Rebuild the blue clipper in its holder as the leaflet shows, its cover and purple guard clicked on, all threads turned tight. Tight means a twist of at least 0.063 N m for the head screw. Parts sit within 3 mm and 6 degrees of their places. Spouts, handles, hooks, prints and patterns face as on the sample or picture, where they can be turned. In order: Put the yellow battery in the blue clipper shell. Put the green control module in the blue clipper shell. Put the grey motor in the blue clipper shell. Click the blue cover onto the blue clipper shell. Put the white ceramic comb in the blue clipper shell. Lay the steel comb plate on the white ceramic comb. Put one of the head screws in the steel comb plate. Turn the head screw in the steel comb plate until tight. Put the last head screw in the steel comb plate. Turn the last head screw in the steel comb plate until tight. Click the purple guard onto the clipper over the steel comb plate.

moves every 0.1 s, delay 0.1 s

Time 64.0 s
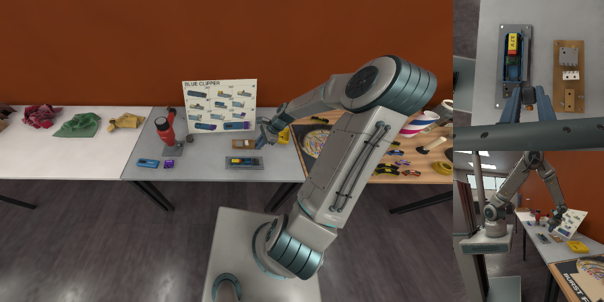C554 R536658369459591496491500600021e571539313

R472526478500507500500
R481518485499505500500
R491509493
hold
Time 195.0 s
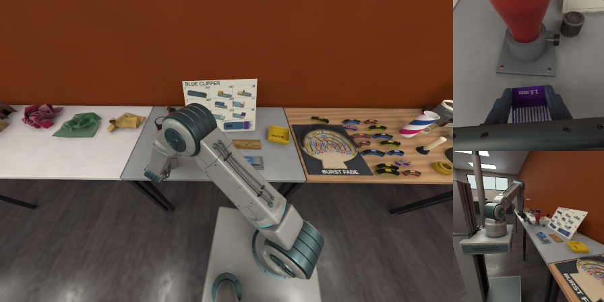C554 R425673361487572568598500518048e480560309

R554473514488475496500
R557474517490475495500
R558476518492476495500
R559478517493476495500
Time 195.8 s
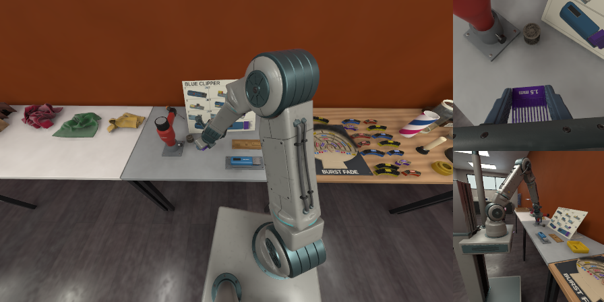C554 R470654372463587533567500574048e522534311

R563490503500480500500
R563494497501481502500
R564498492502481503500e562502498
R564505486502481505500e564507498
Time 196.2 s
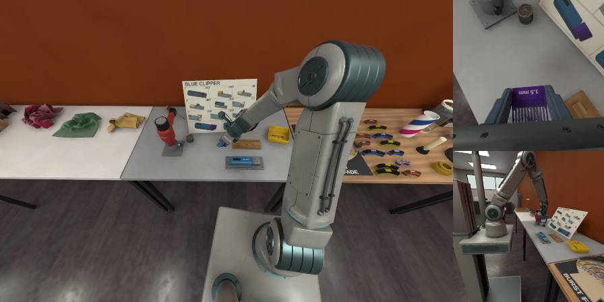C554 R495651373454586523544500590048e544532311

R563511481502482507500e562511498
R560518477502483509500e562518499
R557523475502483510500
R552528478502484511500
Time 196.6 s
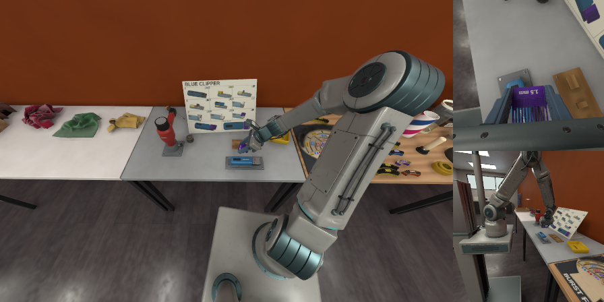C554 R519655365441580512521500598048e569536310

R546530484502486512500
R535526491501490510500
R524519496500493507500
R511510499
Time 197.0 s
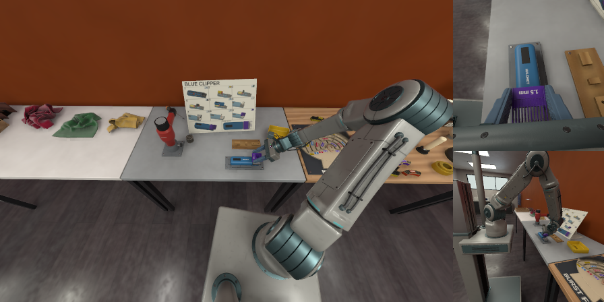C554 R535666360428570503504500600048e590550312

R504505500500498501500
hold
hold
hold
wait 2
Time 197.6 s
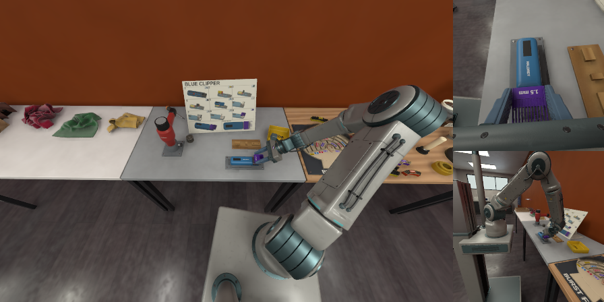C554 R537668360427568501501500600048e594553314

R499502500500501500500
R499504500
R499506500
R499506501
R499506501
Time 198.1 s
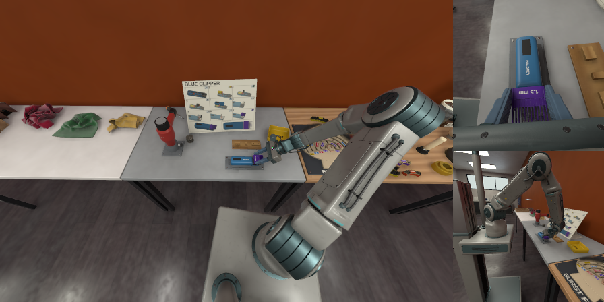C554 R537669360427568501502500600048e594554314

R500506501
R500506500
R500506500
R500506500
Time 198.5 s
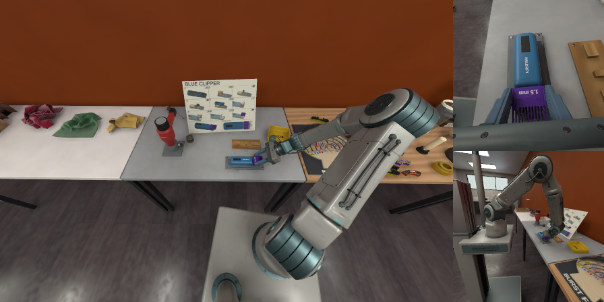C554 R536672360427568501501500600048e595556316

R501506500
R500505500
R500500500500500500500
hold
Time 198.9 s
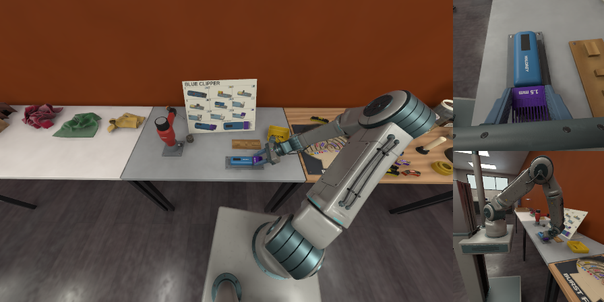C554 R536673360426568501501500600048e596558317

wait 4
R500501500
R500502500500501499500
R500504500
R500506500
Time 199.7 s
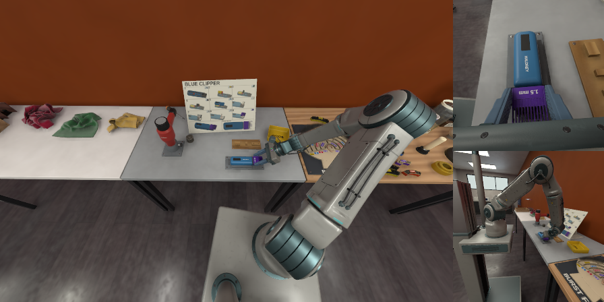C554 R536673360427568501502500600048e595558316

R500507500
hold
hold
R500508500
R500509500
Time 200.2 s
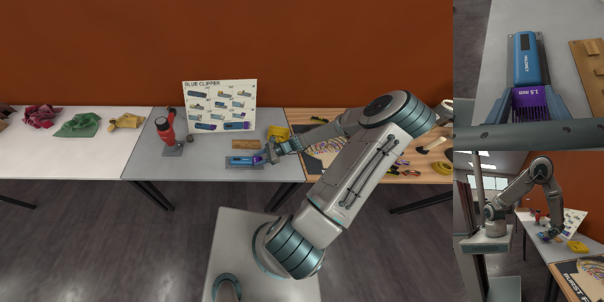C554 R536673360426568501502500600048e596558317

R500510500
hold
R500510500
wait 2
R500507500
R500504500
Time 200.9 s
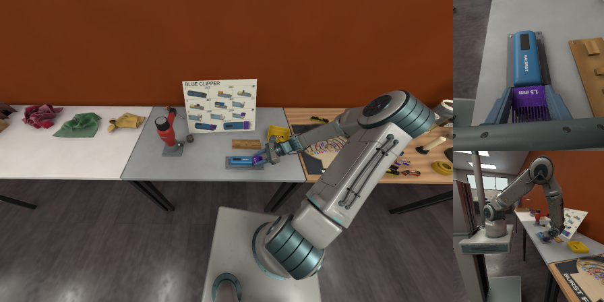C554 R537673361426568501502501600048e596558317

R500501500
R500499500
R500498500
hold
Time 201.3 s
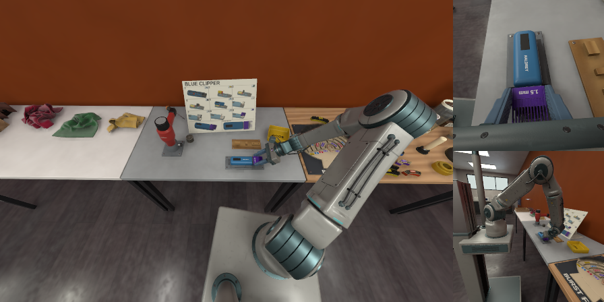C554 R536673360427568501502500600048e595558316

R500499500
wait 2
R500501500
R500502500500500500512
hold
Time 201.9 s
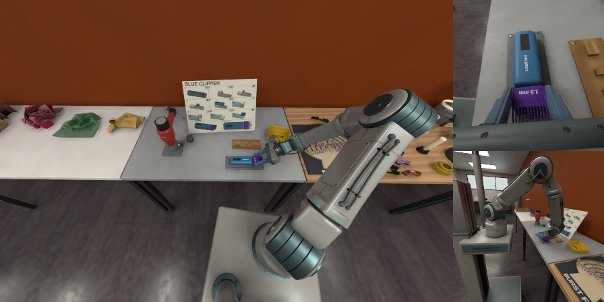C554 R536673360427568501502500600048e595557316

hold
hold
R500499500
R501491500
R502480500
